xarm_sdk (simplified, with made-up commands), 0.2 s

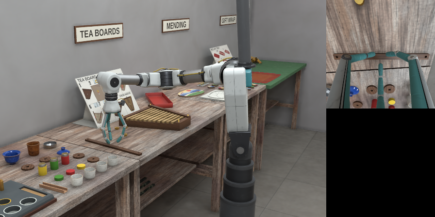R 614 -30 37, 0 0 -100, -62 79 0, 39, tips 0 -26 200, 22 13 199, -22 13 199. Base. Camera -27 1684 687, 21 -94 -26, -97 -22 1
arm.set_servo_cartesian([614.0, -29.5, 36.5, -179.9, 0.0, -141.9])
arm.set_gripper_position(188)
arm.move_thumb(0.0, -26.0, 199.6)
arm.move_index(22.0, 12.7, 199.1)
arm.move_middle(-22.4, 12.9, 199.4)
base.move(0.0, 0.0, 0.0)

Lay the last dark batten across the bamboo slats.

arm.set_servo_cartesian([613.9, -29.7, 34.4, -179.9, 0.1, -141.9])
arm.set_gripper_position(189)
arm.move_thumb(0.0, -26.4, 199.5)
arm.move_index(22.3, 12.8, 199.1)
arm.move_middle(-22.1, 12.8, 199.0)
base.move(0.0, 0.1, 0.0)
